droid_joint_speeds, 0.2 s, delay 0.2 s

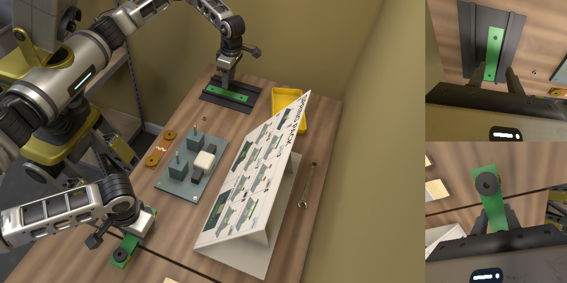R joints 110 63 -107 110 -81 88 -42, 409 -286 61, 0 0 -100, -100 4 0, 35. L joints 124 62 -123 101 -75 84 29, 434 330 81, 0 -1 -100, -9 -100 1, 44. Torso joints 359. Base. Camera 686 -518 823, -21 59 -78, 93 36 2

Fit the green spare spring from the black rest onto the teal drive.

[0.00, 0.00, 0.00, 0.00, 0.00, 0.00, 0.00, 0.77, 0.00, 0.01, 0.00, -0.01, 0.00, 0.00, -0.01, 0.60, 0.000, 0.000, 0.000, 0.00]
